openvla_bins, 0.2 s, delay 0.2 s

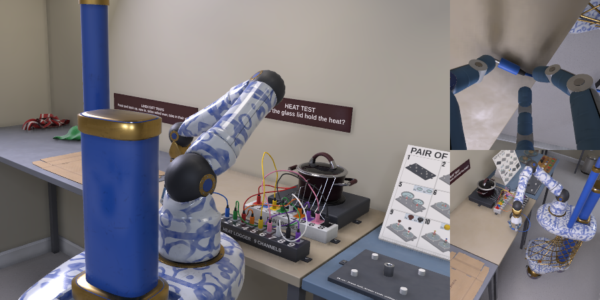R -144 199 1486, -6 97 21, -69 12 -72, 40, tips 0 -47 147, 16 9 146, -16 9 147. Base. Camera 590, 4 -97 -24

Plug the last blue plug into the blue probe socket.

128 129 128 128 128 128 72 128 128 128 128 128 128 128 128 128 128 128 128
